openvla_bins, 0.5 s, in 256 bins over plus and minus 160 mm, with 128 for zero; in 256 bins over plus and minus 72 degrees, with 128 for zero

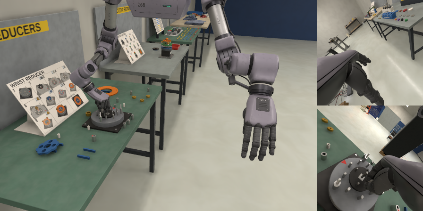R -305 26 1268, -3 89 46, 100 7 -7, 2, tips 18 36 124, 21 52 124, 5 53 123, -12 43 57, -28 39 52. L 254 105 663, -2 89 46, 26 -44 86, 96, tips 15 12 123, 26 -105 124, 5 -106 125, -16 -106 122, -40 -102 103. Base. Camera 692, 3 -89 -46

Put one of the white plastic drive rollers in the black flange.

128 131 129 128 128 128 0 127 129 127 128 127 127 128 128 128 128 128 127 128 128 128 128 128 128 128 128 128 255 128 128 128 128 128 128 128 128 128 128 128 128 128 128 128 128 128 128
